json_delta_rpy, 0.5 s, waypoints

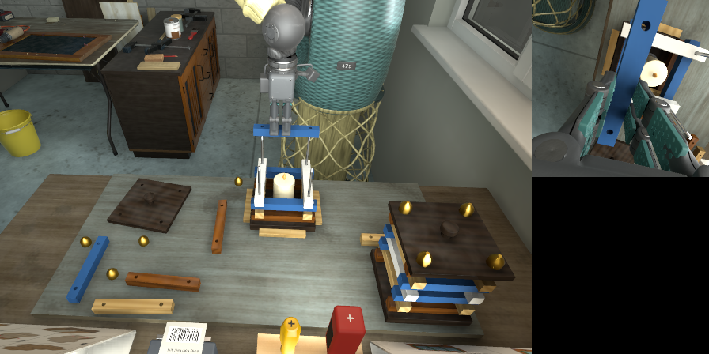R 570 -189 1068, 0 0 -100, 100 6 0, 21. Base. Camera 1261 -151 1514, -74 -8 -67, -11 99 0

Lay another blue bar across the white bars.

{"arm": {"position": {"x": 3.9, "y": 0.3, "z": -9.6}, "grip": 0.00}, "base": {"forward": 0.2, "left": 0.0, "turn_left": 0.0}}
